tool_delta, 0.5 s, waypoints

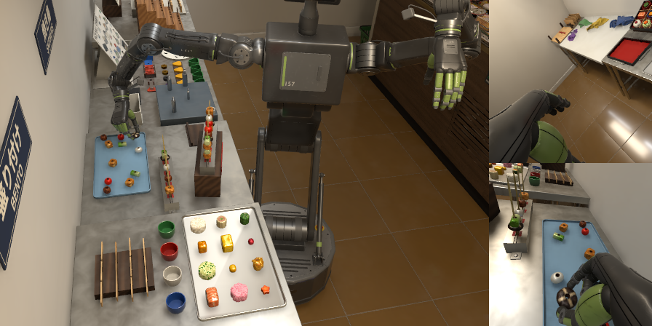R -400 1107 1537, 40 91 -11, -27 1 -96, 18, tips 15 23 124, 15 68 125, 6 44 68, -10 41 61, -21 40 55. L 503 608 1061, 0 100 0, 5 0 100, 96, tips 15 12 123, 21 -106 124, 4 -106 125, -13 -107 122, -28 -104 102. Base. Camera 1161, 2 63 78, 100 -3 0

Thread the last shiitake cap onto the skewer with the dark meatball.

R591581479508500481485t500504499i501496499m500500500r500500500l500500500 L500499500500500500500 B500500500
